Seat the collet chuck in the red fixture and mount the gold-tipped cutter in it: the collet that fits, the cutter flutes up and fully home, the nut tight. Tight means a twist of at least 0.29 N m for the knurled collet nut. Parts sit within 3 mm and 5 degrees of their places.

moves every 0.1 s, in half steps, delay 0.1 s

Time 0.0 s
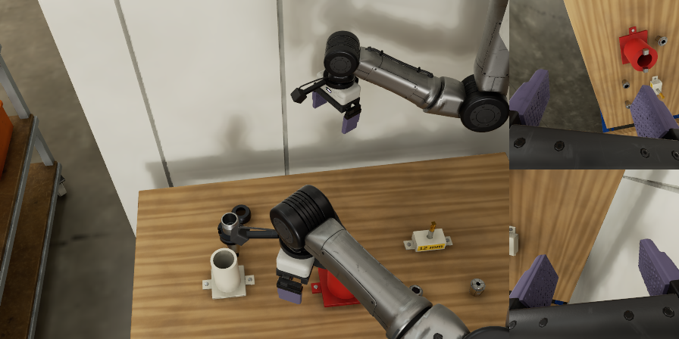C551 R528752492494600497442499582094e606734480 L502727377497600506536495593094e559681314

hold
B505500500
B518500500
B533500500
B542500500
B539500500
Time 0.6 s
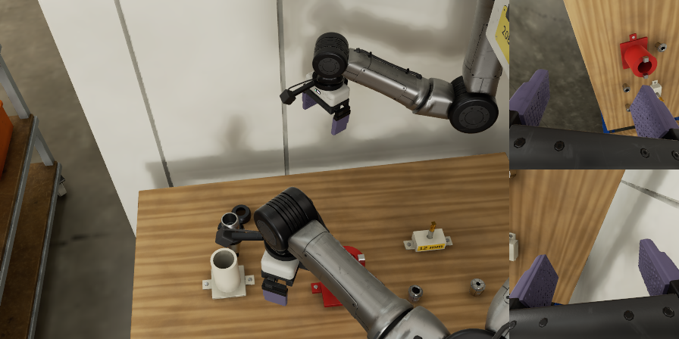C551 R517752491494600497442499582094e595734479 L491727376497600506536495593094e548681313

B526500500
hold
hold
hold
hold
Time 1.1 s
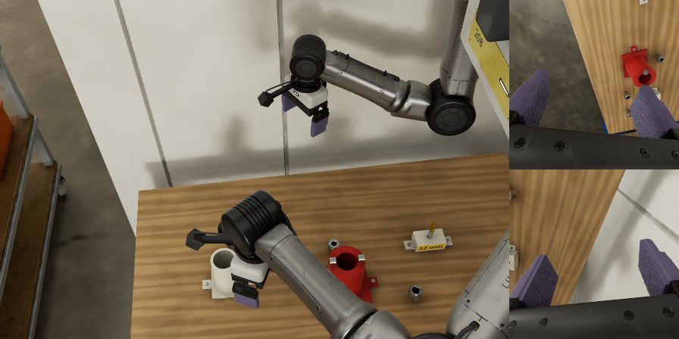C551 R511752491494600497442499582094e589734479 L485727375497600506536495593094e541681313

hold
hold
R482500478493496507468
R459500454485492515500
R441502433478490522500e481496474
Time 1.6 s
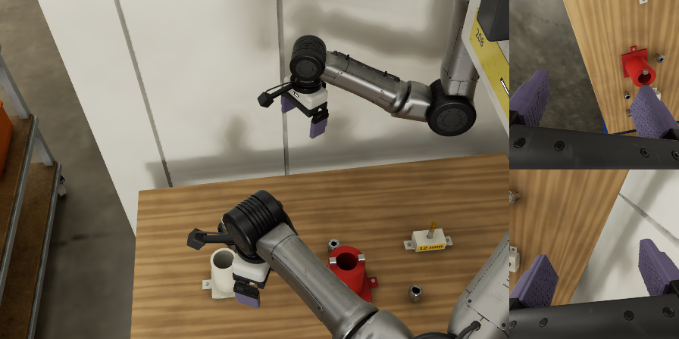C551 R505752485488599490440500580094e587734476 L485727375497600506536495593094e542681313

R435502426474488525500e482498496
R430504420472488527500e482498500
R430504418473488529500e481496492
R430508416473486529500e480500504
R432510420473486529500e476500506
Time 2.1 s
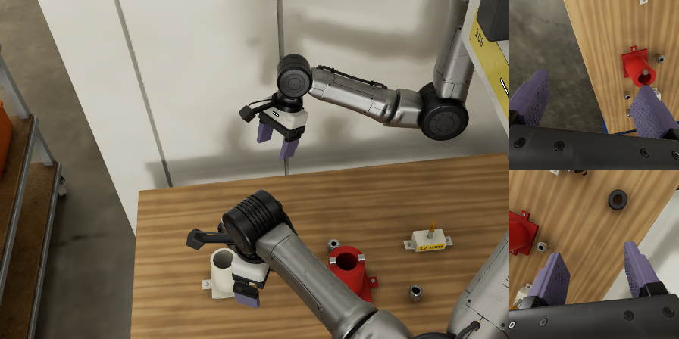C551 R489753466470590468431503573062e582733475 L485727375497600506536495593094e542681313

R432512424473488529500e475496494
R434516420473488529500e474492482
R434524422472486527500
R441532429474488527500
R455540448476490524500
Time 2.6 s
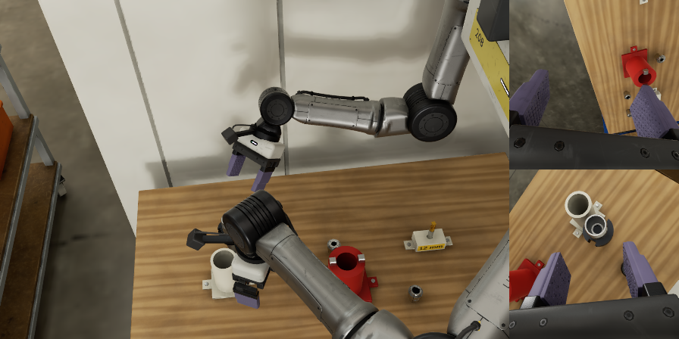C551 R472759447456571445423502564062e574731472 L484727375497600506536495593094e542681313

R473542466482492520500
R489528487
R498510496496498504500
hold
hold
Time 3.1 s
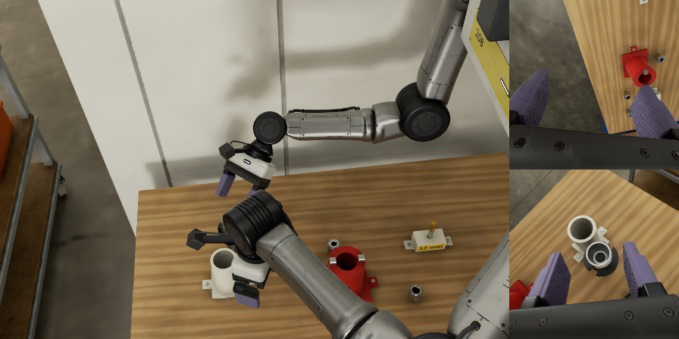C551 R469764443452561437420500560062e572731473 L485727375497600506536495593094e542681313

hold
hold
R489518489
R480536476
R475548470
R482552478
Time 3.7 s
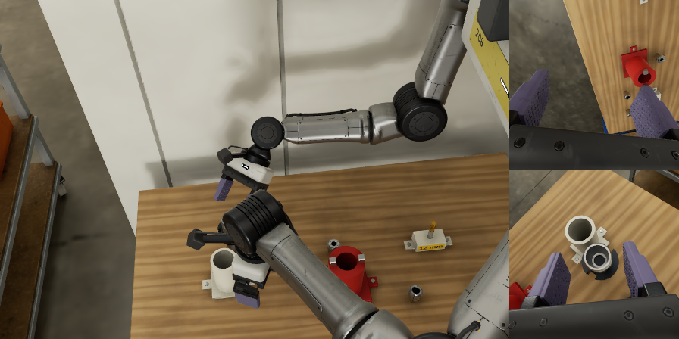C551 R465771439452561437420500560062e568730472 L484727375497600506536495593094e542681313

R489554487
R495548494
R498528498
hold
R500502500
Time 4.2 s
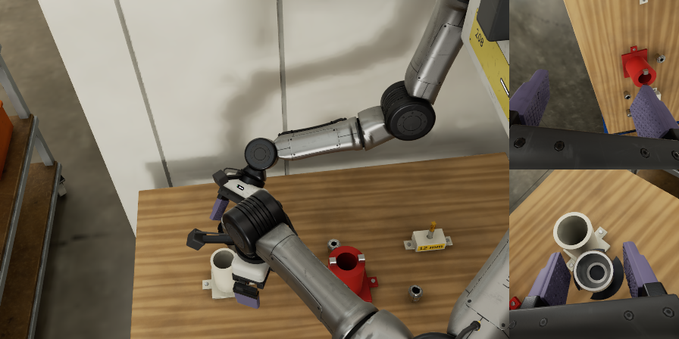C551 R464780437452561437420500560062e564729472 L485727375497600506536495593094e542681313

hold
R500500500500500500460
R500498500500500500460
R500500500500500500460
hold
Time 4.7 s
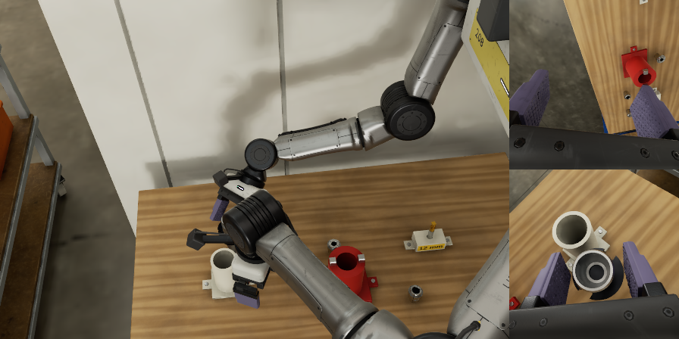C551 R464780437452561437420500561062e564729472 L485727375497600506536495593094e542681313

hold
R500500500500500500460
R500500500500500500460
R500500500500500498461
R500496500
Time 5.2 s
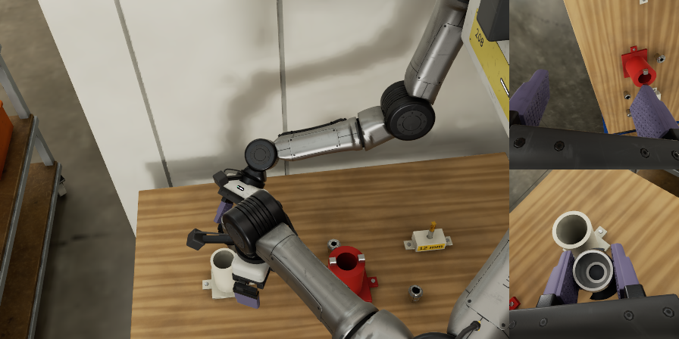C551 R464780437452561437420500561039e564729472 L485727375497600506536495593094e542681313

R500476500500502500500e509506511
R504452500e518510518
R512418495500504502500e535510505
R523402488498506502500e549508489
R546398479498508502500e562512494
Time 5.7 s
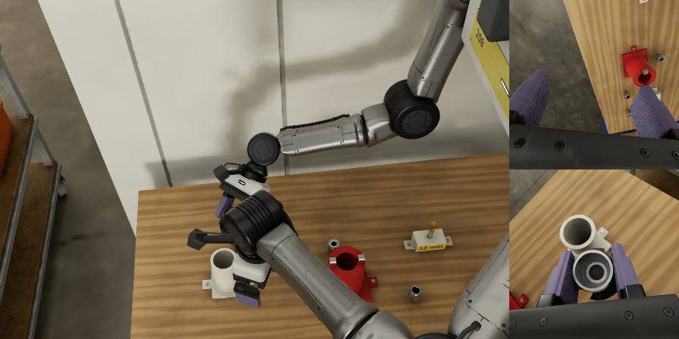C551 R466770436451563439422500562039e571731473 L485727376497600506536495593094e541681313

R564408474498508502500e572512497
R577422468498506502500e579512507
R585438464496506502500e583508502
R591450463496506502500e583506508
R595456463498506502500e589500502
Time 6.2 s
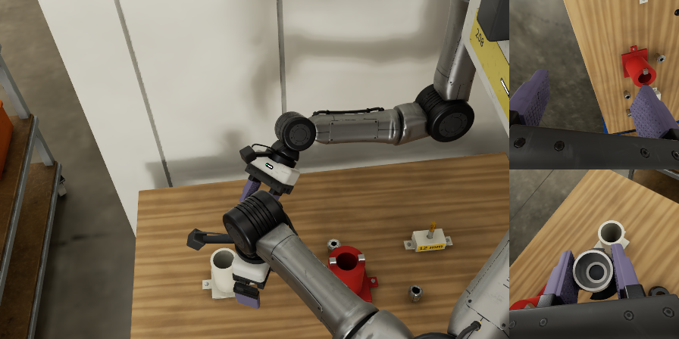C551 R485752429448563442426500567039e591733473 L485727375497600506536495593094e542681313

R597464461498506502500e587498508
R597468461498508502500e589492504
R599476460498508502500e589486506
R597478463498506502500e587482504
R583486468498504502500e571484509
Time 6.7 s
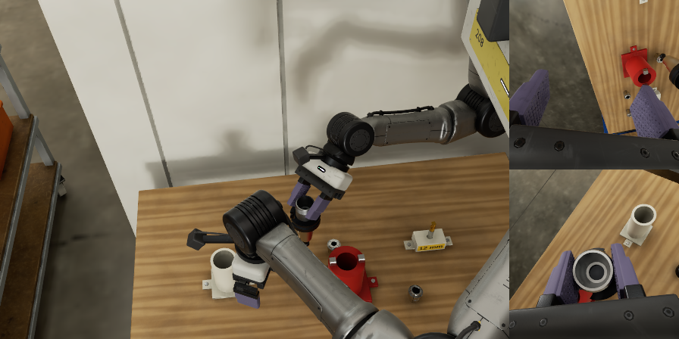C551 R510746419444562446431500572039e613731474 L485727375497600506536495593094e542681313

R562488476498504500500e549490513
R533492487e523494512
hold
hold
hold
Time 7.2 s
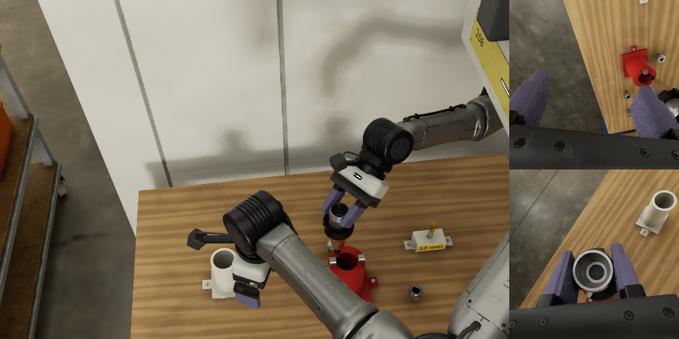C551 R521745415443562447432500574039e620729476 L485727375497600506536495593094e542681313

R522508494
R539524486498500502500
R539554488e538486500
R518576496e516494502
R502584502e502500502
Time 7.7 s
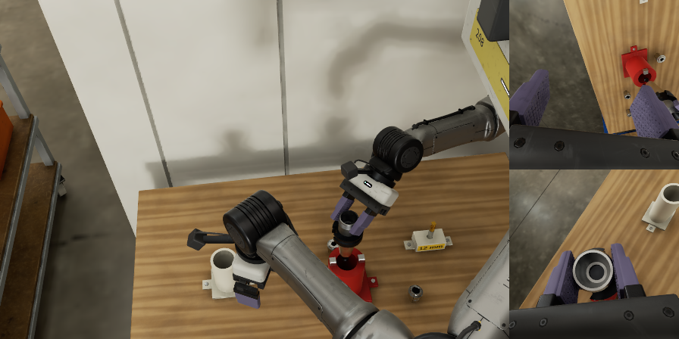C551 R527753413442561446432500573039e626727476 L485727375497600506536495593094e542681313

R500580502e492504505
R502560502e490504505
R500542502
R500528502e495500494
R500526502e501498486
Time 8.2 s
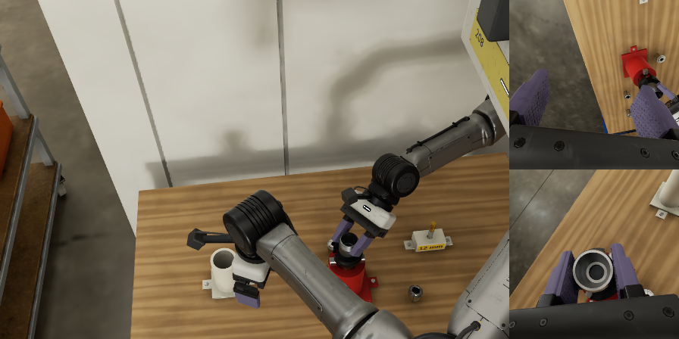C551 R527771413442561446432500573039e624728477 L485727375497600506536495593094e542681313

R500524502
R500522500
R500512500
hold
hold
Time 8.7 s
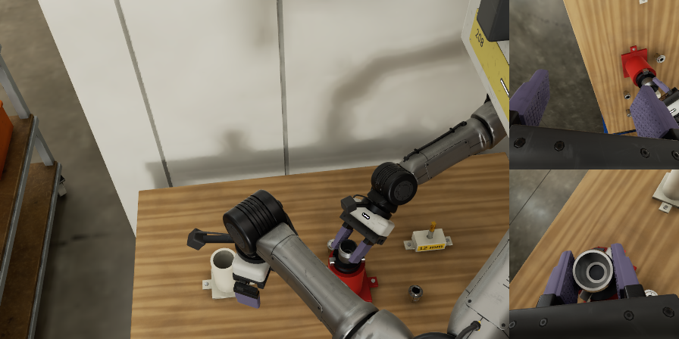C551 R527776413442561446432500574039e623728476 L485727376497600506536495593094e542681313

hold
R500494500
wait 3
R498500500500500500515
hold
hold
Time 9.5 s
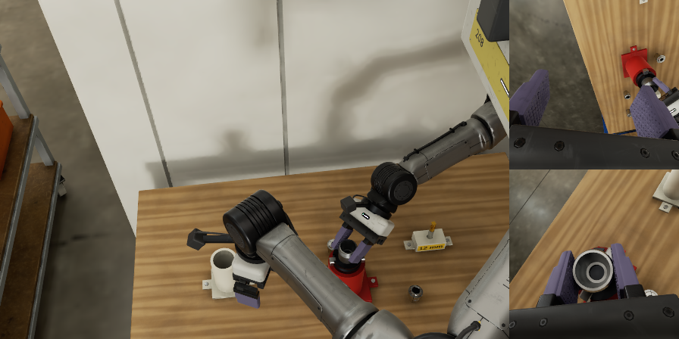C551 R527776413442561446432500573039e623728476 L485727375497600506536495593094e542681313

hold
R502504502500500500500
hold
R502492500
R502464498e508496499
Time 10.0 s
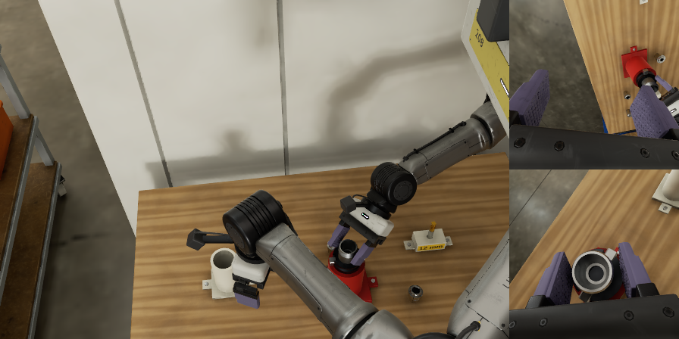C551 R527775413442561446432500574054e624728476 L485727375497600506536495593094e542681313

R500442502502500500500e512494499
R499438514502500498500e516494502
R501452536502502498500e517496514
R501482570502504498500e519498534
R501516592504504496500e516500545
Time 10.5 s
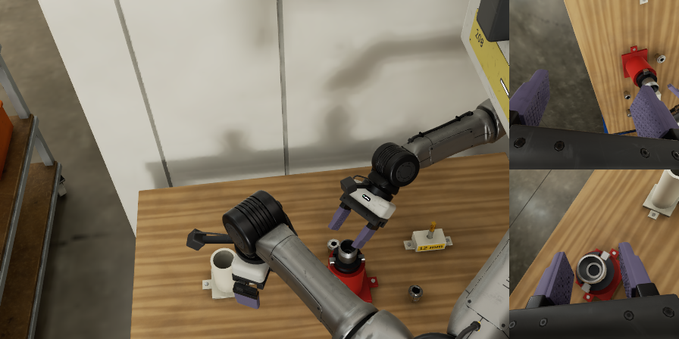C551 R527764420442562448433500574054e628727479 L485727375497600506536495593094e542681313

R501550594504504496500e512500543
R499576578504504496500
R500596558504506496500
R500598540504506496500
R502586520504504498500
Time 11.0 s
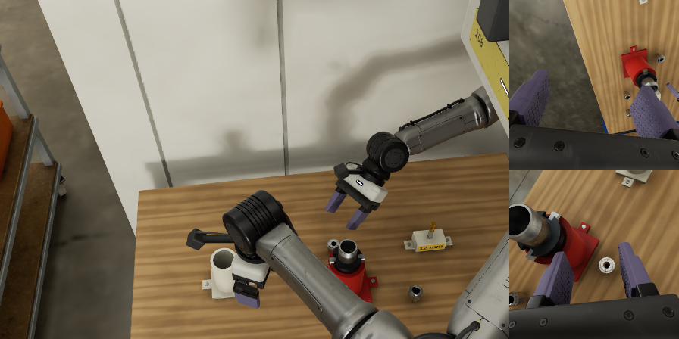C551 R527783439442566452436500577054e627728489 L485727375497600506536495593094e542681313

R501562508
R500532502
hold
hold
hold
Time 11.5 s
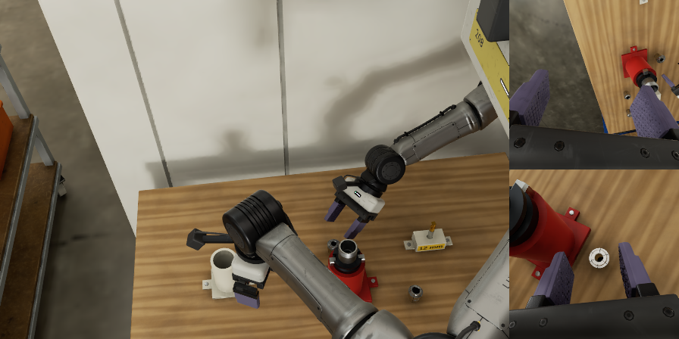C551 R527791440442567453437500578054e624729490 L485727375497600506536495593094e541681313

R489512493500500498500
R481526486e469510491
R476538482e461512492
R483544486e463510493
R489542493e468510497
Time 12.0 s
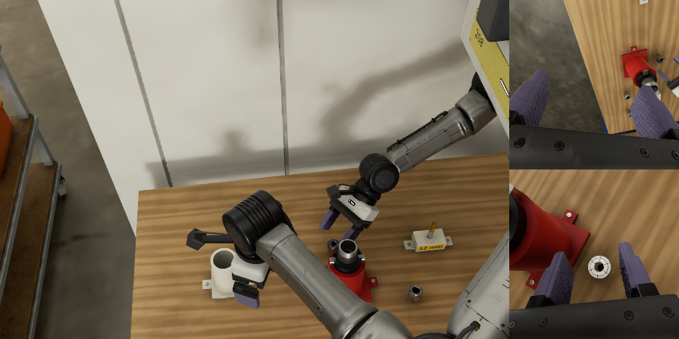C551 R523798437443567453437500578054e617731489 L484727375497600506536495593094e541681313

R494534497e476506500
R498520498e486504501
R500508500e494502501
hold
hold
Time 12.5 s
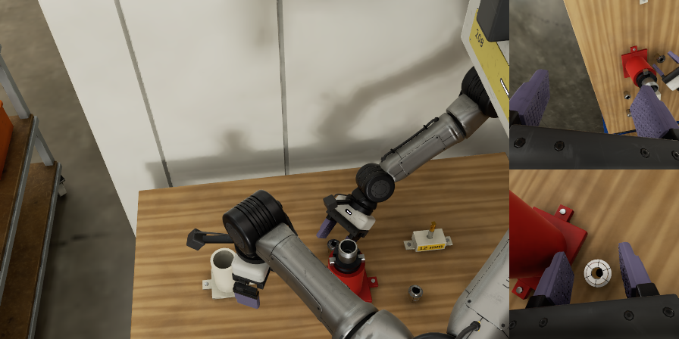C551 R523803436443567453437500578054e614732489 L485727375497600506536495593094e542681313

R500500500502500500460
R500500500502500500460
R500500498500500500460
R500500500500500500460
R500500500500500500460
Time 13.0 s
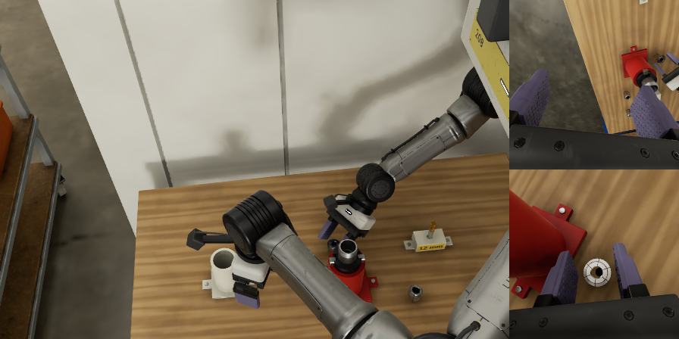C551 R523803437443568454437500578034e614732488 L485727375497600506536495593094e542681313

R500498500500500500466
hold
hold
R500496498
R500476498e510498503
R500450500e522494502
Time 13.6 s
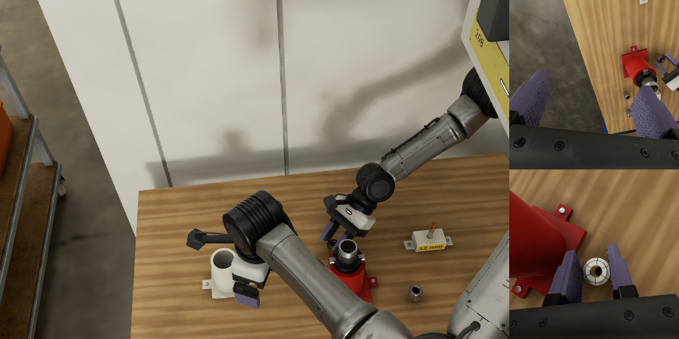C551 R523803436443568454437500578031e615732488 L485727375497600506536495593094e542681313

R500420500500496500500e534490501
R500398498500494500500e536488499
R498386498500492500500
R498386500500492500500
R498388498498492500500
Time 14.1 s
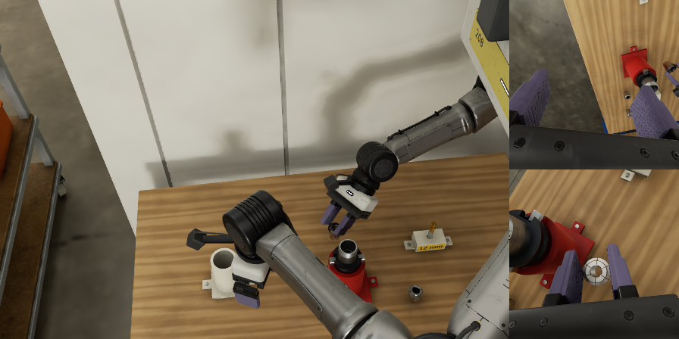C551 R523776436446568451433500574031e623729488 L485727375497600506536495593094e542681313

R496390498498494500500e506498497
R494406497500494502500e496502500
R494428499500494502500
R496460498
hold
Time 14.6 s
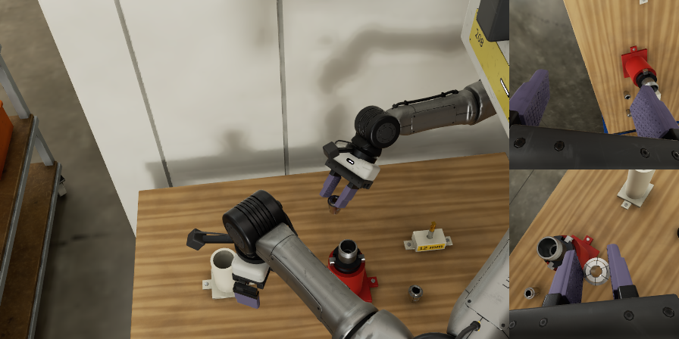C551 R522756436448568448429500571031e623729487 L485727375497600506536495593094e542681313

hold
hold
hold
R506500475
R513500449
R519502426
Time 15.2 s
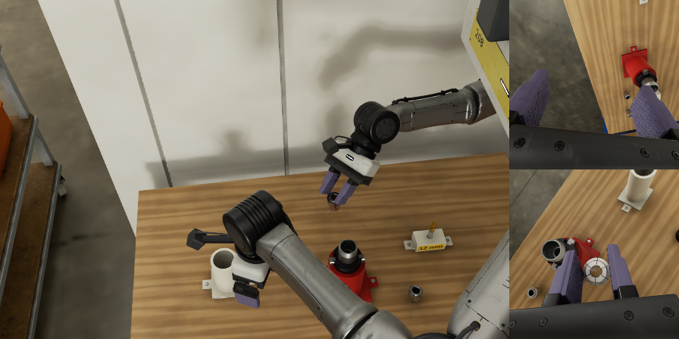C551 R523755431448568448429500571031e624729483 L485727376497600506536495593094e541681313

R519504424e506492455
R519508426e497496472
R516514434e491502491
R512526457e490504499
R506538481e492504505
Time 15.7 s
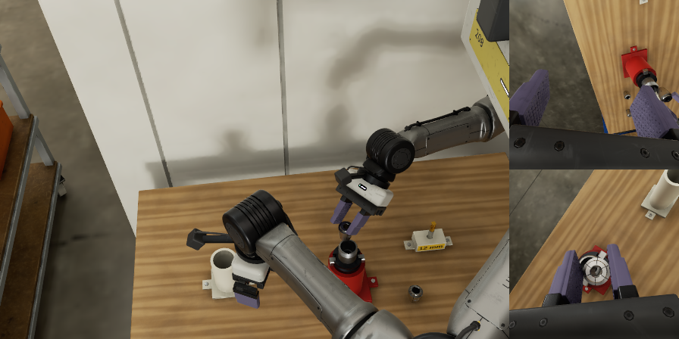C551 R527758414448568448429500571031e623728476 L485727375497600506536495593094e541681313

R502540496e495502507
R500536500e493502507
R500528500e495502507
R502522502
R500512500
